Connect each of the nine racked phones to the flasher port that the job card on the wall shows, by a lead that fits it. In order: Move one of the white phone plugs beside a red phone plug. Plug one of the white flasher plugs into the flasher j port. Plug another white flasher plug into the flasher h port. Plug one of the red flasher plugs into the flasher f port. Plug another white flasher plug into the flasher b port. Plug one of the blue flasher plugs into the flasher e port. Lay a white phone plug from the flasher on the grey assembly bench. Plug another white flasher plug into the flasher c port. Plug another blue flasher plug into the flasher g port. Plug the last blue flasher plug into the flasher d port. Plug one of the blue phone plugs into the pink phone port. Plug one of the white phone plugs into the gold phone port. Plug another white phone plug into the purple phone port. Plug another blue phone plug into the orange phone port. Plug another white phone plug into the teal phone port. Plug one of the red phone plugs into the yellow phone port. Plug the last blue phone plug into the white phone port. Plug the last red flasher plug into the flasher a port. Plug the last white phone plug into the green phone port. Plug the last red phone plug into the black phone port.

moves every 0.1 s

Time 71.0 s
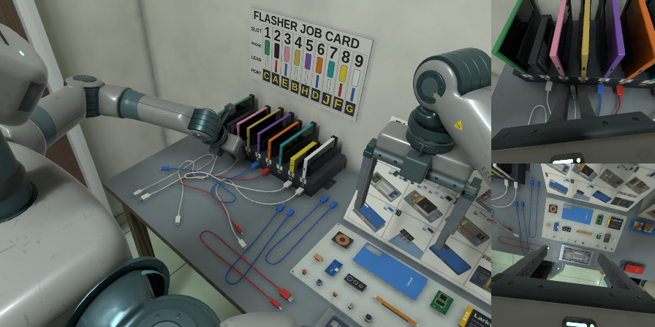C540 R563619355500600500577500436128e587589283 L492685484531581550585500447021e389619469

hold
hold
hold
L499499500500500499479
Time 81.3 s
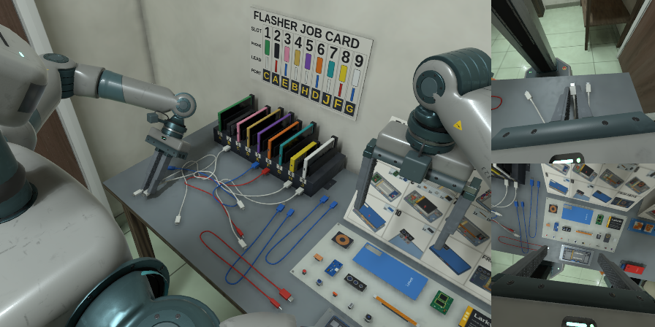C540 R563619355500600500577500436128e587589283 L427681441461575446419500559015e372604470

L510489500500475500500
L511489500500475499500
L511490500500476500500
L511490500500476500500
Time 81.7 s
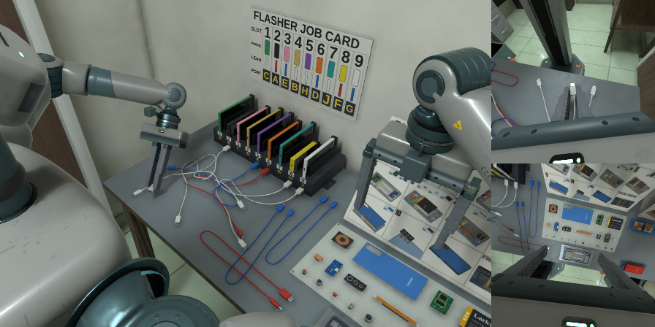C540 R563619355500600500577500436128e587589283 L430677442478575437406500533015e365603469

L511489500500476500500e478496495
L510489500500475499500e476495494
L511489500500475499500e477493494
L511489500500475500500
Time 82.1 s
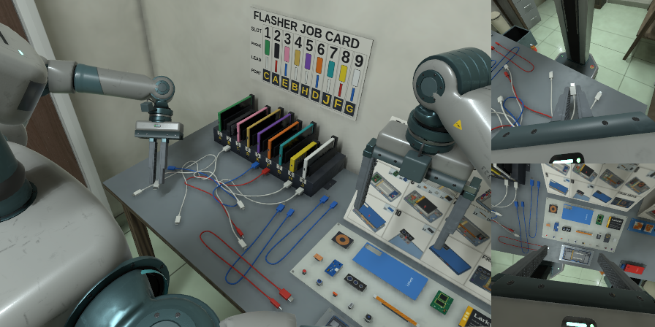C540 R563619355500600500577500436128e587589283 L434674442497575434400500505015e356601467

L511489500500476500500
L511490500500476500500
L511491501500476499500
L511493503499475499500
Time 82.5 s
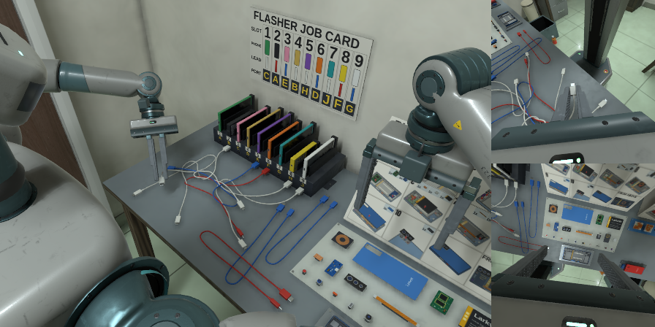C540 R563619355500600500577500436128e587589283 L438671442515575436403499476015e348600464

L511494505500475499500
L511496507500475500500
L511497508500476500500
L512498508500476500500
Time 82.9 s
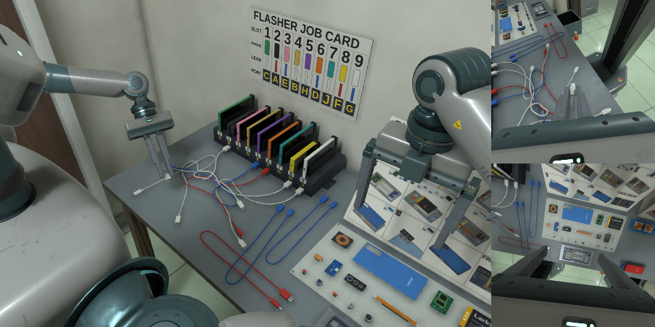C540 R563619355500600500577500436128e587589283 L442670444531575442412500452015e340600460

L512498509500476500500e484497492
L512497509500476499500e485495492
L512497508500475499500
L512497508500475499500
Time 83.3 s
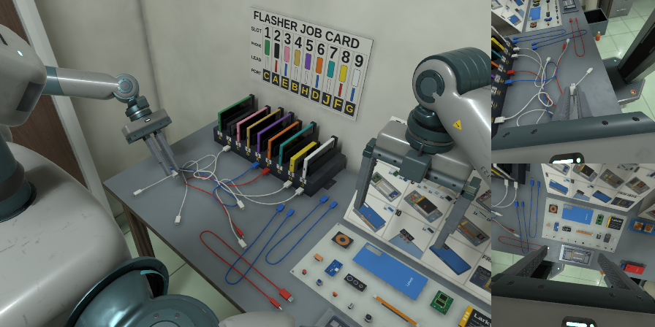C540 R563619355500600500577500436128e587589283 L446669448548575454431500427015e334598457

L512497508500475500500
L512497508500476500500
L513497508500476500500
L513497508500476500500
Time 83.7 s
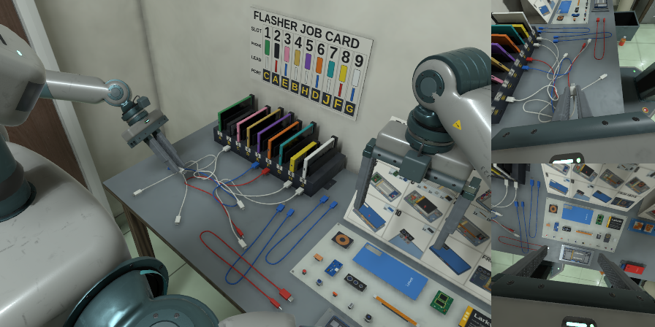C540 R563619355500600500577500436128e587589283 L451669451559575470455499411015e330598455

L512498509501476500500
L511498508501475500500
L512498508500475500500
L512497508500475499500
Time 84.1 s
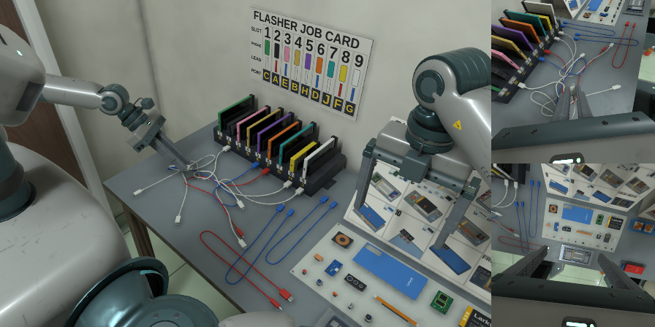C540 R563619355500600500577500436128e587589283 L454669454564575486479500402015e328598454

L513497508500476499500
L512497508500476499500
L512497509500475500500
L512497509500475500500e521504512
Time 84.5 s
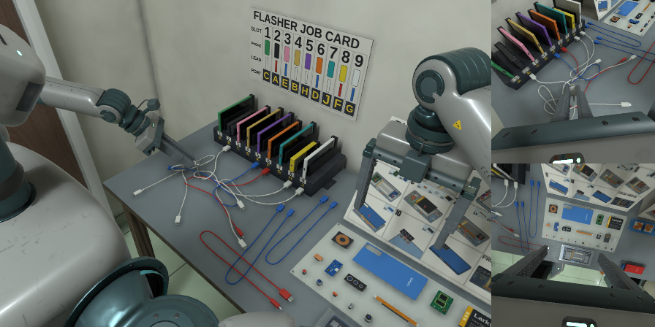C540 R563619355500600500577500436128e587589283 L459668457566575507510500401015e331599456

L513496509500475500500
L513496509500475499500
L513497509501475499500
L512497509501475499500
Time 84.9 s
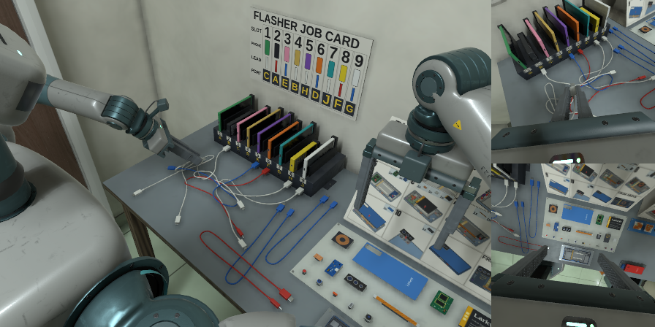C540 R563619355500600500577500436128e587589283 L463667460561575525538500408015e340601460

L512497509500475500500
L513498510500476500500
L514500511500478500500
L518505517501481500500e545509513
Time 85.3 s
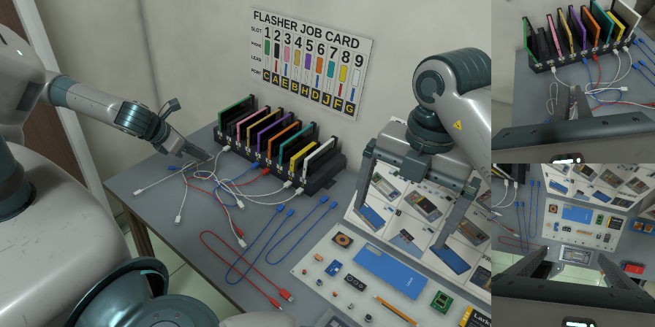C540 R563619355500600500577500436128e587589283 L468667464552575541562499422015e354605466

L521512522501486500500
L526519530501491500500
L528524534
L528526535500498500500
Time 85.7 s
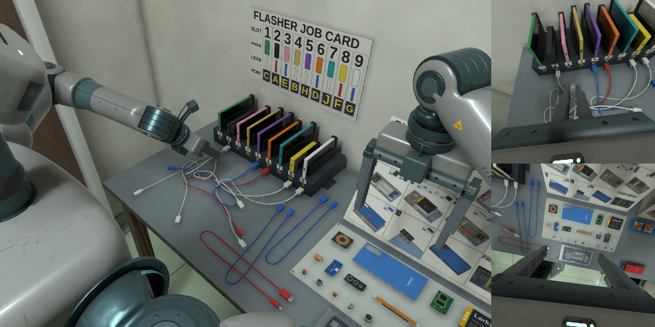C540 R563619355500600500577500436128e587589283 L476673473546575548572500431015e366609469

L525526532e522511502
L521524526e518508502
L516520520
L511514512
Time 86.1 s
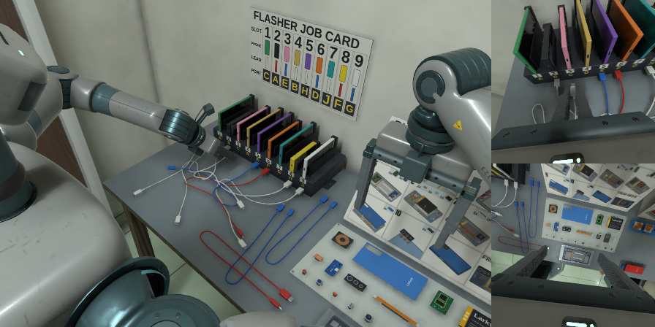C540 R563619355500600500577500436128e587589283 L484681483545575548573500431015e372612469

L506509507
L503504503
L501502501
hold
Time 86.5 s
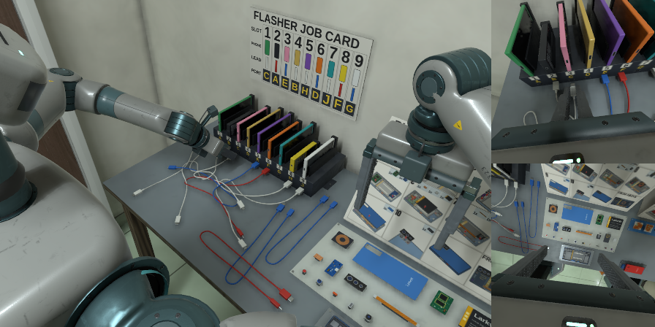C540 R563619355500600500577500436128e587589283 L486684485546575548573500431015e374613469

L500500500
hold
hold
hold
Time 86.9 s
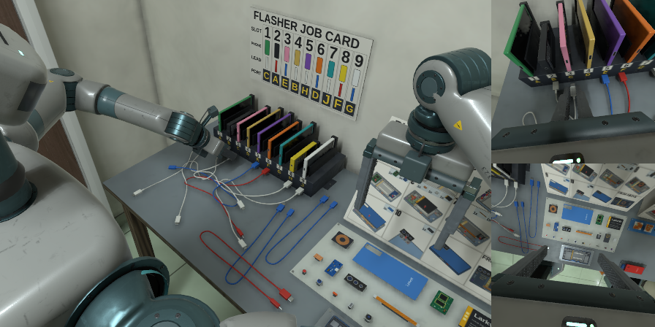C540 R563619355500600500577500436128e587589283 L486684485546575548573500431015e374613469

hold
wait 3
L500499500
L501499502
L503498505
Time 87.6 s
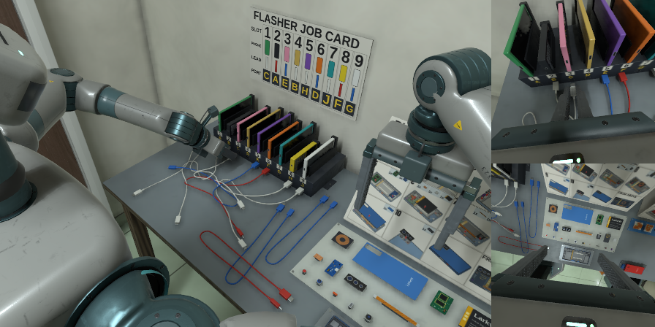C540 R563619355500600500577500436128e587589283 L486684485546575548573500431015e374614469

L505498507
L507498508
L507499508
L507499507
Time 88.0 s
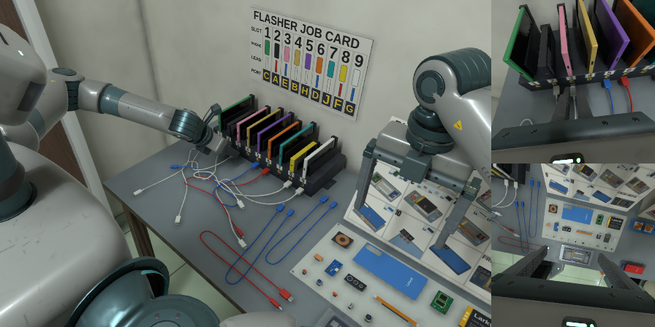C540 R563619355500600500577500436128e587589283 L488684488545575548573500431015e376613469

L508499508
L508499508
hold
L505499505
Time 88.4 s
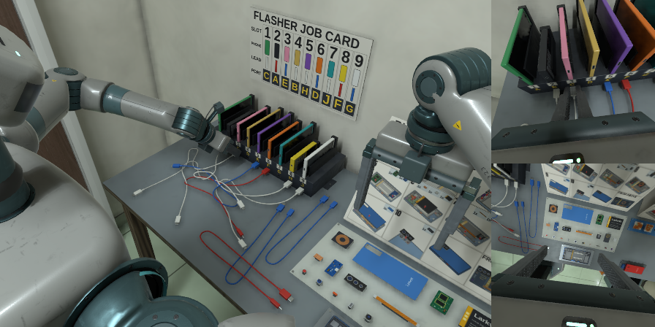C540 R563619355500600500577500436128e587589283 L490684489545576548573500431015e377613470

hold
L503499503
L501499501
L499499499
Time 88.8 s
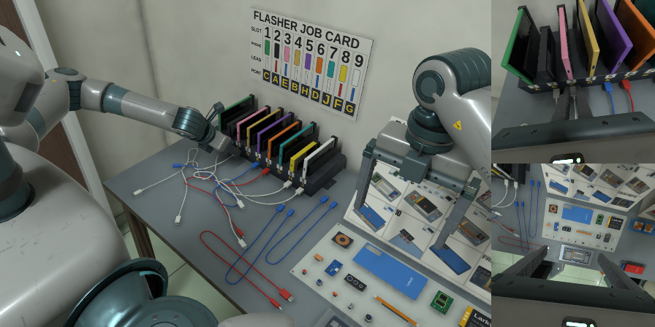C540 R563619355500600500577500436128e587589283 L490684489545575548573500431015e378613470

L497499497
hold
hold
hold
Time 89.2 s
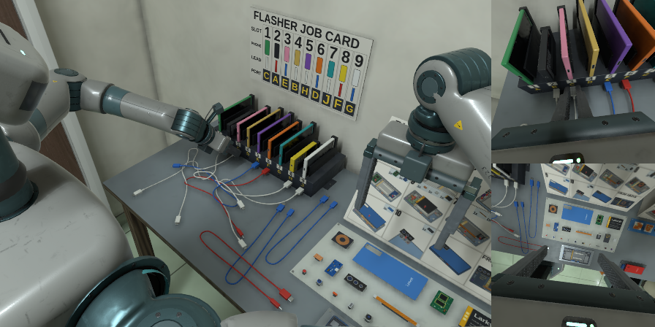C540 R563619355500600500577500436128e587589283 L490684489546575549573500431015e377614470

L498499497499500500515
L498499497499500500509
hold
hold
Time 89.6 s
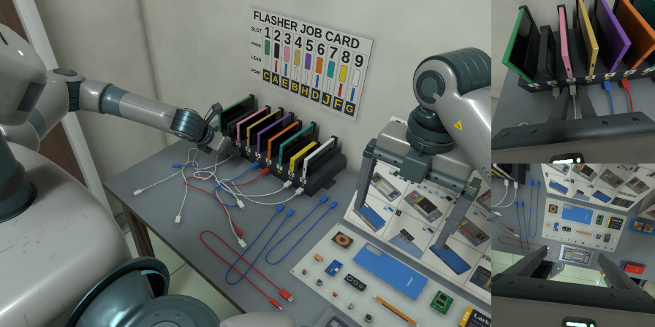C540 R563619355500600500577500436128e587589283 L489684488546575548573500431024e376614469

L499498500
L497493497
L496486492501500500500
L499482481e503492502
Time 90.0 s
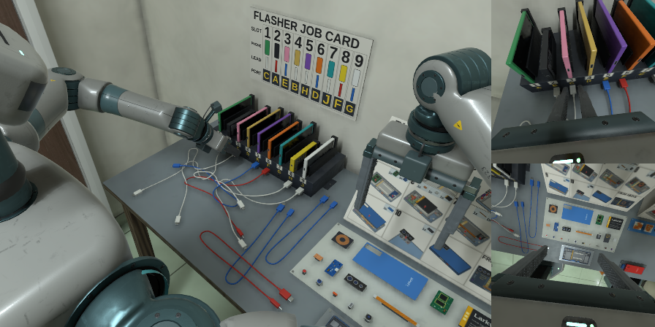C540 R563619355500600500577500436128e587589283 L488681487546575548573500431024e376613469

L506482470501498499500e515496502
L517488458501497499500e533501502
L527495449500496500500
L533501444500495500500
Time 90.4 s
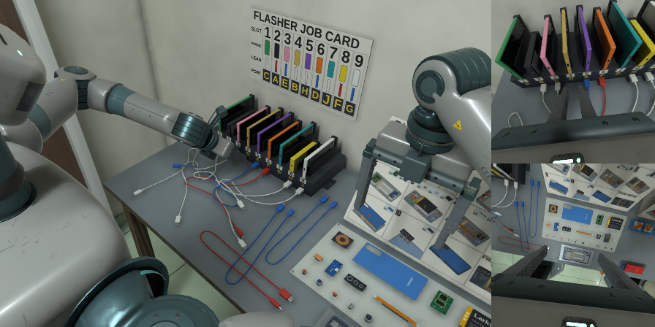C540 R563619355500600500577500436128e587589283 L493678476545574550575500433024e384613470

L535502441500494500500
L535502441500494500500e572518488
L535502440500495500500e572517484
L535501441500495500500e572515480
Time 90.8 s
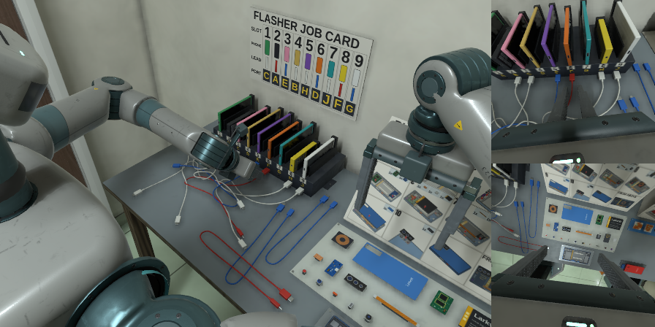C540 R563619355500600500577500436128e587589283 L505679456541574553579500438024e407619467

L534502441500495500500e571516475
L533501444500495500500e568515471
L531502447500495500500e562514469
L524501458500496500500
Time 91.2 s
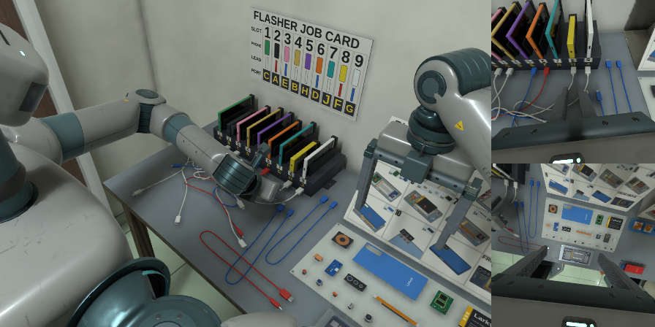C540 R563619355500600500577500436128e587589283 L519680435538574555583500444024e430624458

L516501471
L508499484
L503499493
hold
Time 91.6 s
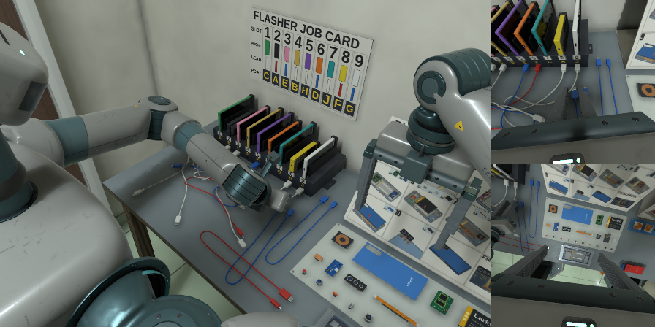C540 R563620355500600500577500436128e587589283 L522680429537574556584500445024e439626453

hold
hold
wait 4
L497504496
L495510493500502500500
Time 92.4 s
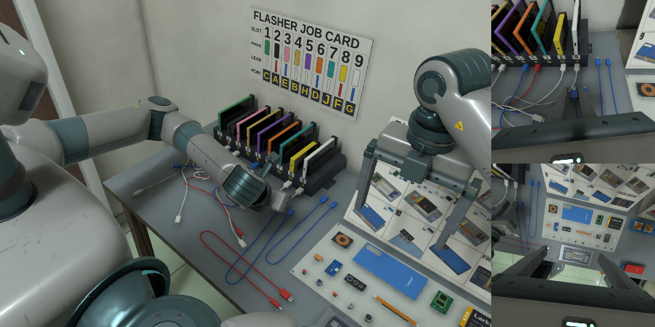C540 R563619355500600500577500436128e587589283 L522681429537574556583500445024e439626453

L495515493
L497515496
L500511501
L502506504
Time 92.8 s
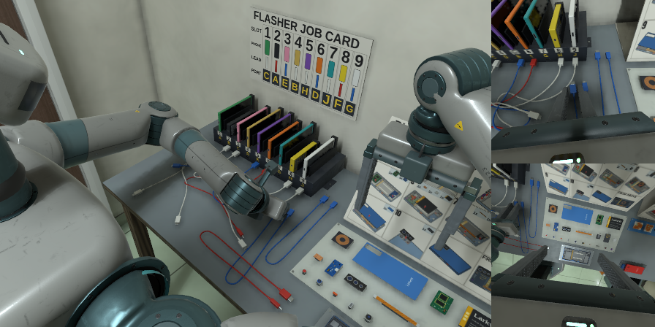C540 R563619355500600500577500436128e587589283 L521686428538574555583500444024e438630452

L502502504
L501500503
hold
L499499501500500499476
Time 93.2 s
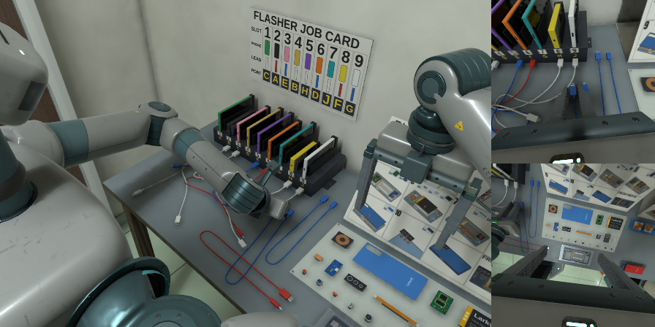C540 R563619355500600500577500436128e587589283 L522686429538574555582500443024e438630452

hold
hold
hold
hold
hold
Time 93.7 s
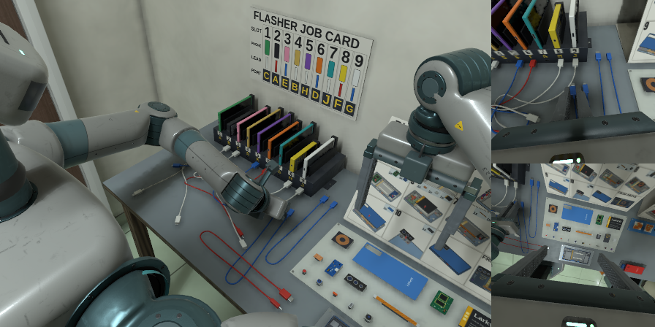C540 R563619355500600500577500436128e587589283 L522686429538574555582500443015e437630452

L496498496e502498500
L494496493500501500500e503496500
L493485493500502500500
L493475498500504500500
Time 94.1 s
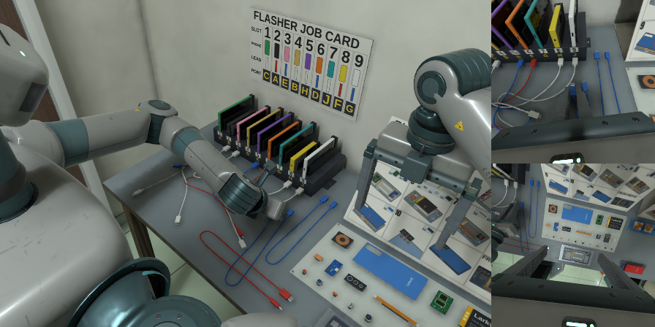C540 R563620355500600500577500436128e587589283 L521685427539574555582500443015e438629453

L493473515500506500500
L492480534500507500500
L491490552500507500500e454479528
L490497560500507500500e448481527
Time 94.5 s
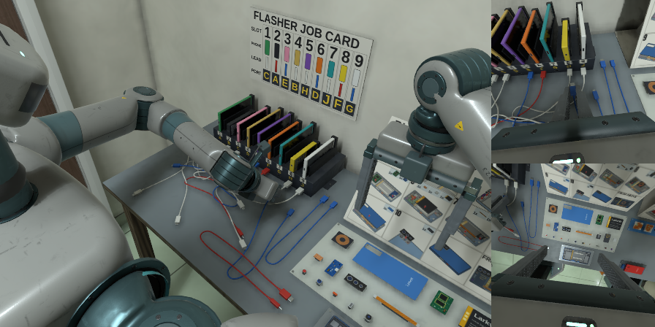C540 R563619355500600500577500436128e587589283 L518678438543574552577500436015e429623459

L492505557500506500500e453487521
L495510548500505500500
L499514532500504500500
L501513518
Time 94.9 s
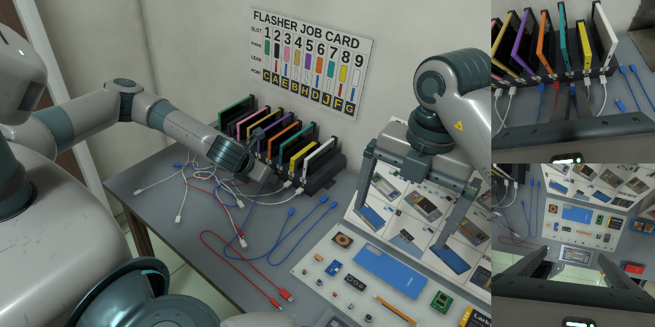C540 R563619355500600500577500436128e587589282 L517681454545575549573500432015e415619465

L501510507
hold
L500501500
L500500500
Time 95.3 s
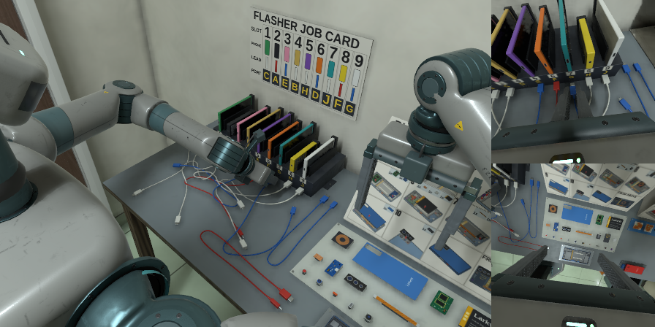C540 R563620355500600500577500436128e587589282 L518684455546574549573500431015e414621465

hold
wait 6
L500499501500501499500
L501499503501501499500
L503499505501501499500
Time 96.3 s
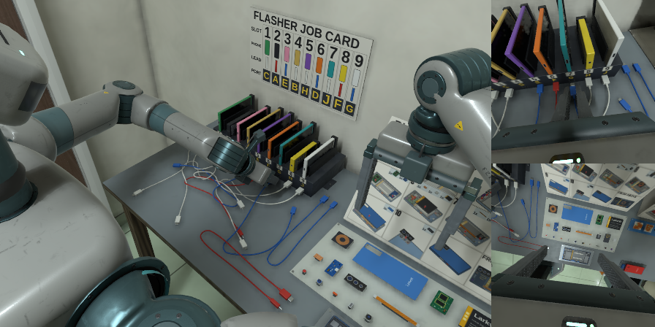C540 R563619355500600500577500436128e587589283 L518684455547574548572500431015e414621465

L505499507501501499500
L506499508
L507499508
L507499508
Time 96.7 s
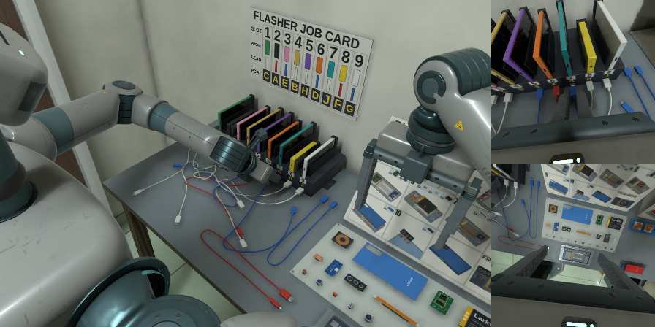C540 R563619355500600500577500436128e587589283 L520684457547574548572500430015e414621465

L507499509
L507499509
L506499508
hold
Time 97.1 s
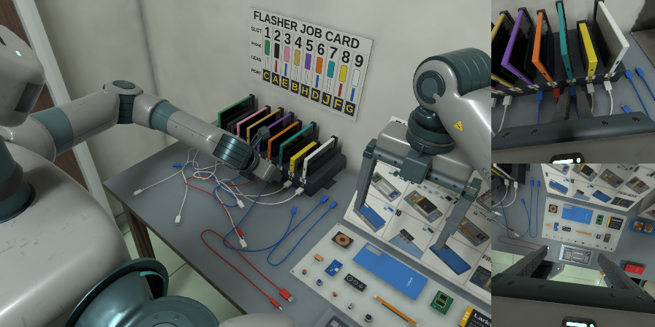C540 R563619355500600500577500436128e587589283 L521684458547574548572500430015e415621465

hold
L503499505
L501499503e500497501
L499499501e499498501
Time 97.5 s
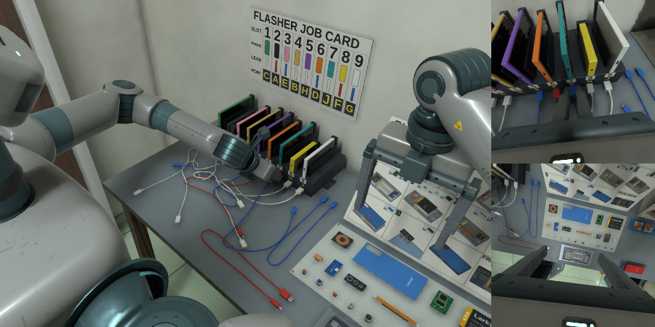C540 R563619355500600500577500436128e587589283 L521684458547574548572500430015e415620465

L497499499
hold
hold
hold
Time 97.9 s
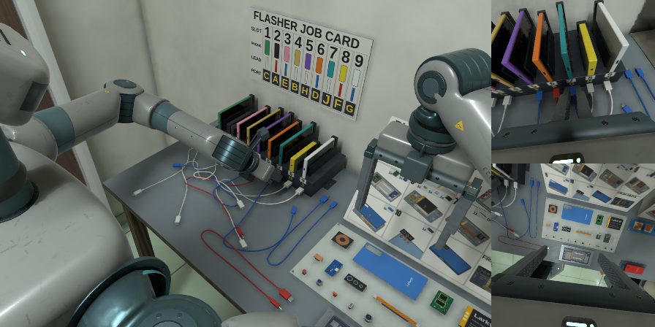C540 R563620355500600500577500436128e587589283 L521684458548573549572500430015e415620465

hold
hold
L498499499500500500514
L498499499500500500509
hold
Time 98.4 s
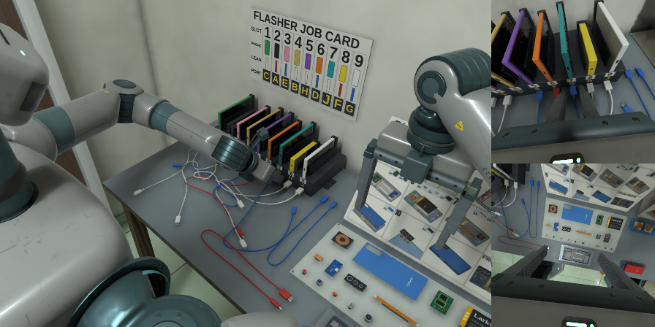C540 R563619355500600500577500436128e587589283 L521684458548573549572500430024e415620465

hold
L498495498
L495489495
L497482488499499500500
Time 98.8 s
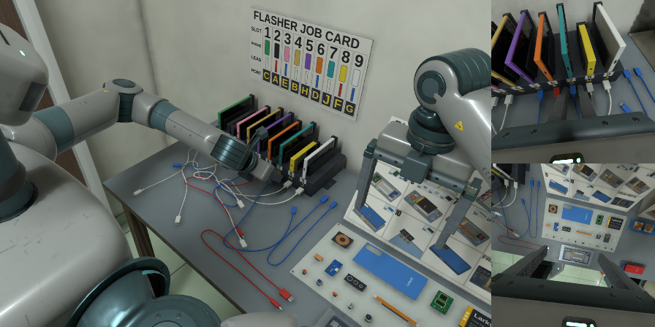C540 R563620355500600500577500436128e587589283 L520683458548573549572500430024e414620465

L503478479499498501500
L516478468
L529482459e548495484
L538485453500499500500e558496477
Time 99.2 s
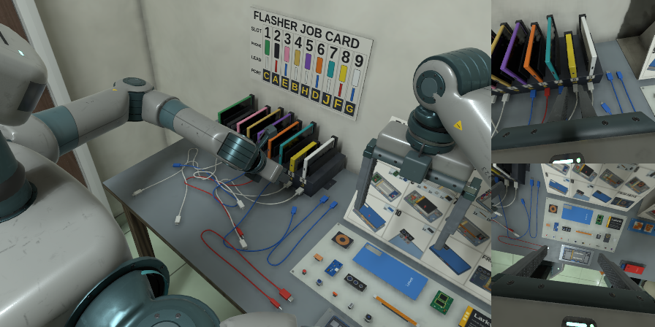C540 R563619355500600500577500436128e587589283 L526675447546574549573500431024e423618463

L542487450500498500500e562497472
L543490454e559500469
L543494462500498500500e552502469
L541503480e540504473
